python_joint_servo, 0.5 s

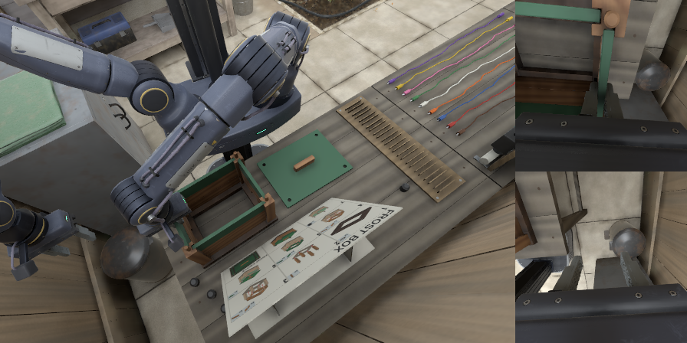R joints 80 21 48 100 -39 59 -26, 341 -500 200, 0 0 -100, 17 -99 0, 56. L joints -42 77 25 56 -31 73 79, 371 -269 156, -13 -2 -99, 16 -99 0, 8. Torso joints 581. Base. Camera 646 -93 777, -46 11 -88, 39 92 -9
right.servo_j([1.390, 0.373, 0.844, 1.749, -0.672, 1.025, -0.454])
right.gripper.move(0.056)
left.servo_j([-0.731, 1.350, 0.438, 0.973, -0.546, 1.267, 1.373])
left.gripper.move(0.008)
torso.move(0.581)
base.move(0.000, 0.000, 0.000)

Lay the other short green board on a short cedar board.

left.servo_j([-0.729, 1.362, 0.433, 0.977, -0.547, 1.250, 1.373])
left.gripper.move(0.023)
